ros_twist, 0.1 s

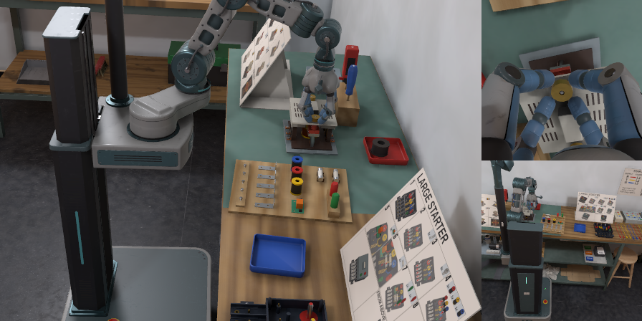R 549 24 123, -1 1 -100, -51 86 1, 32, tips 0 -26 157, 25 0 157, 0 26 157, -26 0 158. Base. Camera 215 -1570 1017, 6 83 -55, 100 -3 6

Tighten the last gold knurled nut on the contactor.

twist: {linear: {x: 0.000, y: 0.000, z: 0.000}, angular: {x: 0.00, y: 0.00, z: 0.00}}
gripper: {position: 0.023}
thumb: {thumb_x: 0.000, thumb_y: 0.000, thumb_z: 0.000}
index: {index_x: 0.000, index_y: 0.000, index_z: 0.000}
middle: {middle_x: 0.000, middle_y: 0.000, middle_z: 0.000}
ring: {ring_x: 0.000, ring_y: 0.000, ring_z: 0.000}
cmd_vel: {linear: {x: 0.000, y: 0.000}, angular: {z: 0.00}}
